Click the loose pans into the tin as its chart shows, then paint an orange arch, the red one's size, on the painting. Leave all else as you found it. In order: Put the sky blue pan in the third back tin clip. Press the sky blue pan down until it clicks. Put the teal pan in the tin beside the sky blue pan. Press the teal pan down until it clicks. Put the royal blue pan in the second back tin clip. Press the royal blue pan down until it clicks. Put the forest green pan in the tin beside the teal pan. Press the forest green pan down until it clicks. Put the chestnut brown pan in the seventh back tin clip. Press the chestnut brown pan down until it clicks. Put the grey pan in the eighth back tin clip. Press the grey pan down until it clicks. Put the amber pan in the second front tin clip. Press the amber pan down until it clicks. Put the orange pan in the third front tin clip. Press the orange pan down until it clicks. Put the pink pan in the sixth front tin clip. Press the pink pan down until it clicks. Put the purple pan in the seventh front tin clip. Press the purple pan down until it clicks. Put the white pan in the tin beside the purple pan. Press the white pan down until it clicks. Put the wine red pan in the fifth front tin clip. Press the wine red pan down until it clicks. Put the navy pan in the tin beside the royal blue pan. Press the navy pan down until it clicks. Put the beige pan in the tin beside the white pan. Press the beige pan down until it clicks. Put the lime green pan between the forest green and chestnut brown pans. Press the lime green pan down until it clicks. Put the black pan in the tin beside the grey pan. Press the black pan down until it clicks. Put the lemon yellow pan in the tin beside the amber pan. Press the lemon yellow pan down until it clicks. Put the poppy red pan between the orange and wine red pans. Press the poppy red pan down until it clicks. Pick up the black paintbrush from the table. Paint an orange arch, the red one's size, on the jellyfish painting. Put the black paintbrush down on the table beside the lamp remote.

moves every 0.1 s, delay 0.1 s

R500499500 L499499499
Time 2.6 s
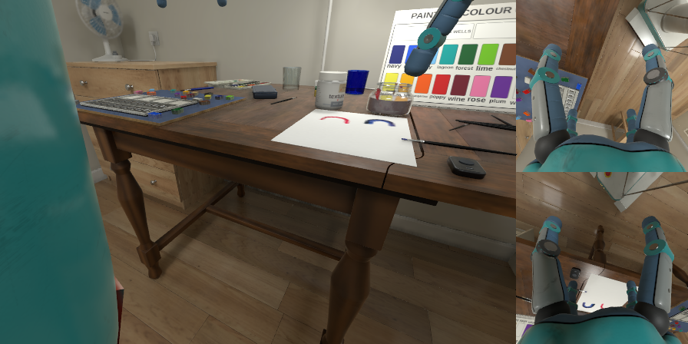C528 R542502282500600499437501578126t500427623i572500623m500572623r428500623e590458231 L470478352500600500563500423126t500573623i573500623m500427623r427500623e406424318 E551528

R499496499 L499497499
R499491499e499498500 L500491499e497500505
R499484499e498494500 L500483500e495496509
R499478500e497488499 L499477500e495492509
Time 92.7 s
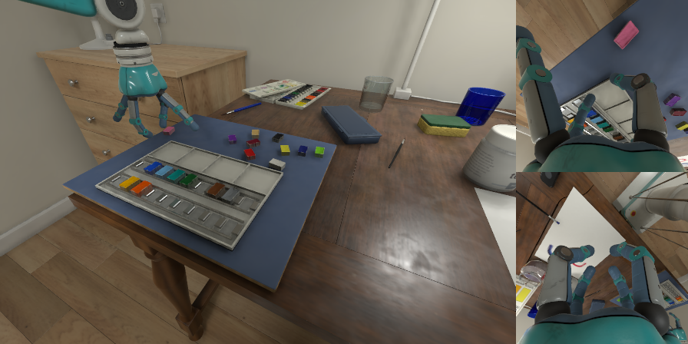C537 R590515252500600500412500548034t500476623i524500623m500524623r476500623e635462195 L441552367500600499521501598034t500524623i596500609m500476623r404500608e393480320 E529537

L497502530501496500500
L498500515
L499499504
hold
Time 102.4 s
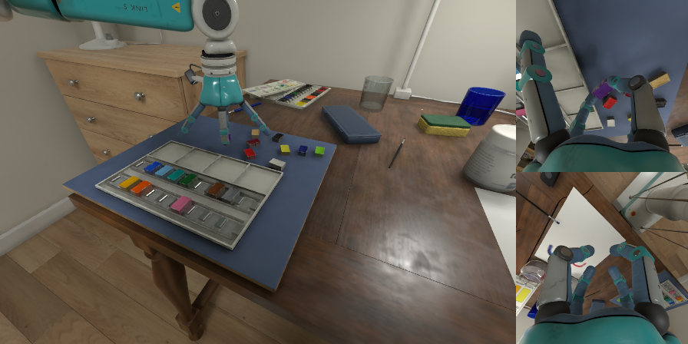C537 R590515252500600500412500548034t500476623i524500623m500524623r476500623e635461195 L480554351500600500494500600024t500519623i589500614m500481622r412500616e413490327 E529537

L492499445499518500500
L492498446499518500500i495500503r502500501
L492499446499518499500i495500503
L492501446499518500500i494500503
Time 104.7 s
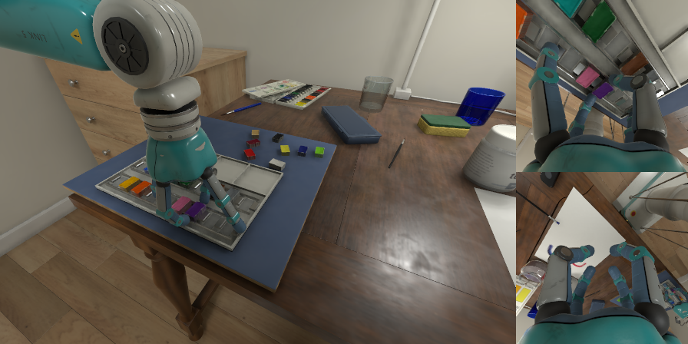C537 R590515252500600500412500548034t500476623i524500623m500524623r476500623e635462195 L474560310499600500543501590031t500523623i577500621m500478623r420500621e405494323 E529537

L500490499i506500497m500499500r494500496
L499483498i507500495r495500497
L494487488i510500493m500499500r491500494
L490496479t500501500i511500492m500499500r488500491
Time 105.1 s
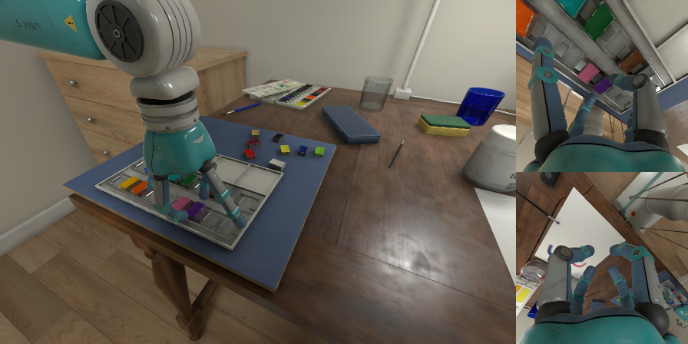C537 R590515252500600500412500548034t500476623i524500623m500524623r476500623e635462195 L474555309500600500543500590032t500523623i584500618m500478623r418500619e404492323 E529537

L492502484i509500493
L496504494i506500495r494500495
L499506499
L500507499i502500498r497500498
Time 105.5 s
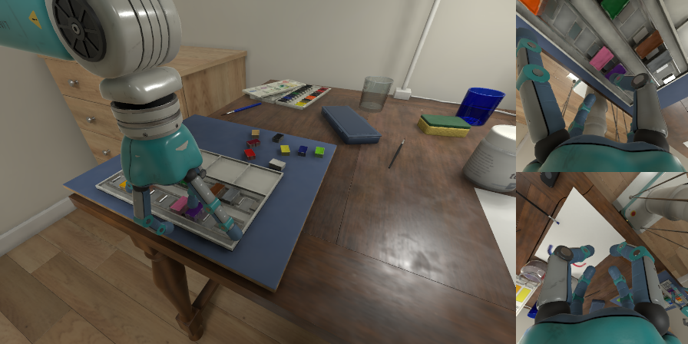C537 R590515252500600500412500548034t500476623i524500623m500524623r476500623e635462195 L472557303500600500543500590033t500524623i594500610m500477623r410500614e403494322 E529537

L500509499r496500497
L500512498t500501501i501500499
L499511498r496500497
Lt500504503r496500497
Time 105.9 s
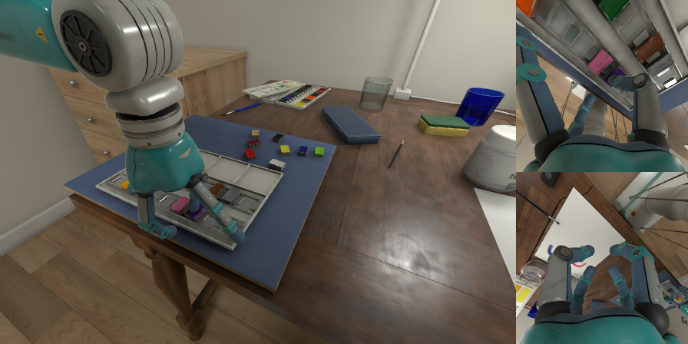C537 R590515252500600500412500548034t500476623i524500623m500524623r476500623e635462195 L472559304500600502543498590030t500520620i596500609m500477623r407500612e403495322 E529537

Lt500506504
Lt500507505
L498508495t500508505
L498501496t500509506
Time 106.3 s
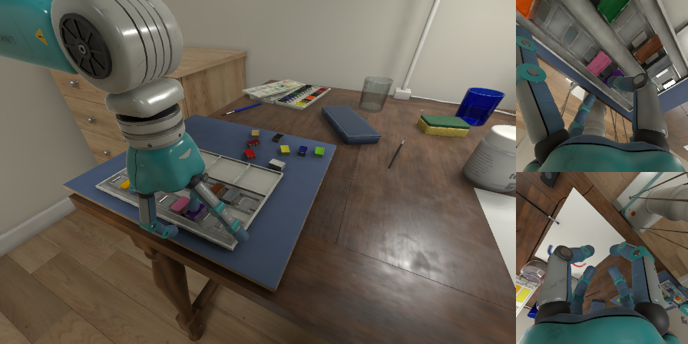C537 R590515252500600500412500548034t500476623i524500623m500524623r476500623e635462195 L472559305501600502543498590029t500520620i596500609m500477623r404500609e403495322 E529537

L498493496
L499487498t500507504
L501483501499502500500t500502501
L508486508500512500500t500497498
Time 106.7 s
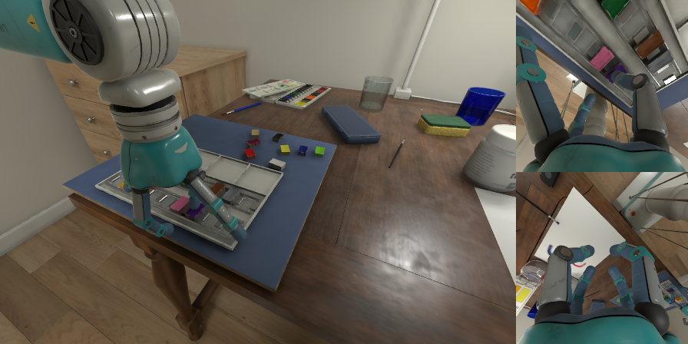C537 R590515252500600500412500548034t500476623i524500623m500524623r476500623e635461195 L472555303500600500543500590038t500528626i596500609m500477623r404500609e403492323 E529537

L516491517500523500500t500496497
L525496526500534501500e523490512
L530498532500541500500t500498499e528490512
L532499534501545500500e529492511
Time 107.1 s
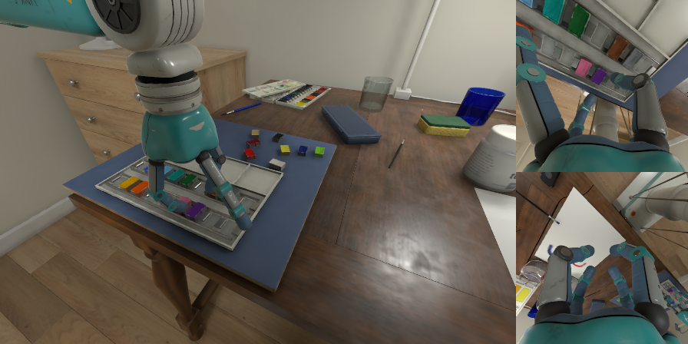C537 R590515252500600500412500548034t500476623i524500623m500524623r476500623e635462195 L480552312499600500575501567034t500524623i596500609m500477623r404500609e412488327 E529537

L532499533501545500500
L532499534501545500500
L532499534501545500500
L532500534501546500500
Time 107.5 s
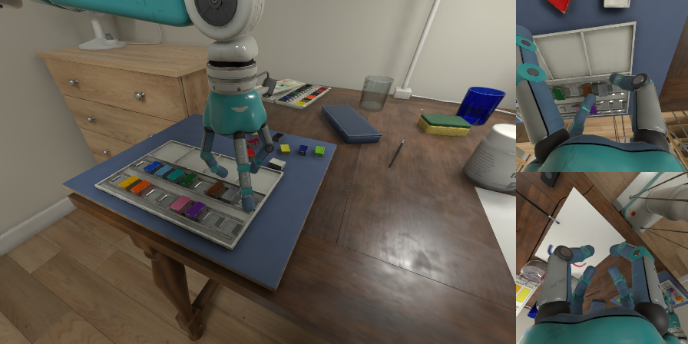C537 R590515252500600500412500548034t500476623i524500623m500524623r476500623e635461195 L494552327499600500600501507033t500524623i596500609m500477623r404500609e425486331 E529537

L531500533500544500500
L524500526500535500500
L517500517501525499500
L508500508501513499500
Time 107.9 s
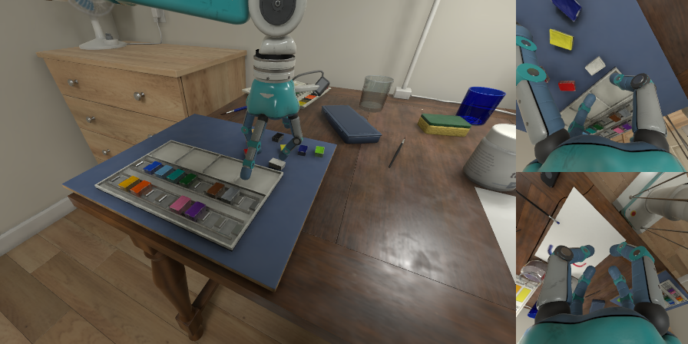C537 R590515252500600500412500548034t500476623i524500623m500524623r476500623e635461195 L505552340499600499587500451033t500524623i596500609m500477623r404500609e436485331 E529537

L502499502
hold
hold
L501506502
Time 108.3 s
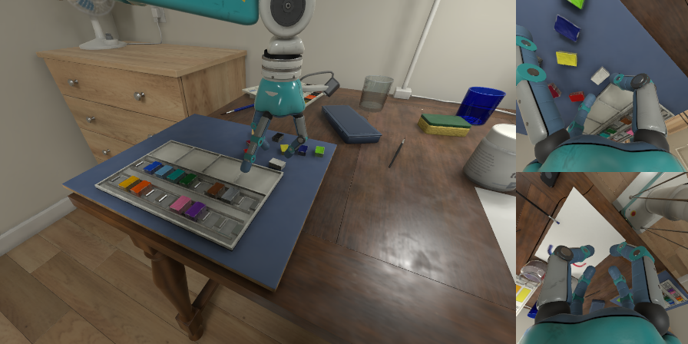C537 R590515252500600500412500548034t500476623i524500623m500524623r476500623e635461195 L507552341500600500584500445033t500524623i596500609m500477623r404500609e437485331 E529537

L501513505500499500500
L501516503
L500514500500499500500t500496500m500504500
L499511499t500495500
